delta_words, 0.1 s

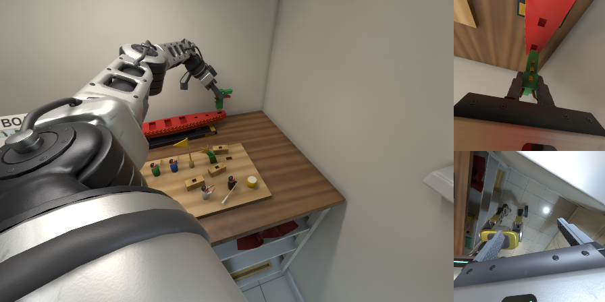R 318 76 -100, 0 100 0, 83 0 -56, 110. L -34 318 720, 53 82 21, -37 0 93, 27. Base. Head 52 42. Camera 481, 0 66 75, 100 0 0

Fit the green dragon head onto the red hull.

R right 0 L down 5 close 27 B500500500
